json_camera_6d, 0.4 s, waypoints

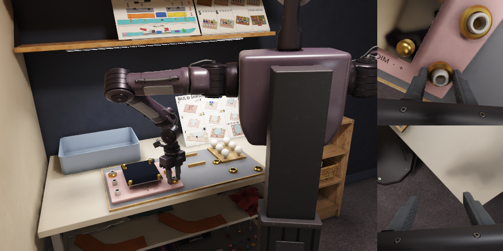R 505 67 1342, 4 94 34, 28 -33 90, 69. L -63 231 1260, 4 94 34, 69 -27 67, 38. Base. Camera 1459, -4 -94 -34
{"right": {"position": [0.505, 0.067, 1.342], "rotation": [-0.960, -0.057, 0.274, 0.277, -0.333, 0.901], "gripper": 0.069}, "left": {"position": [-0.063, 0.231, 1.260], "rotation": [-0.727, -0.205, 0.655, 0.686, -0.275, 0.674], "gripper": 0.038}, "base": [0.000, 0.000, 0.000]}

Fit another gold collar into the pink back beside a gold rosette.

{"right": {"position": [0.505, 0.067, 1.342], "rotation": [-0.960, -0.058, 0.274, 0.277, -0.334, 0.901], "gripper": 0.069}, "left": {"position": [-0.063, 0.233, 1.260], "rotation": [-0.726, -0.204, 0.656, 0.686, -0.272, 0.675], "gripper": 0.053}, "base": [0.000, 0.000, 0.000]}
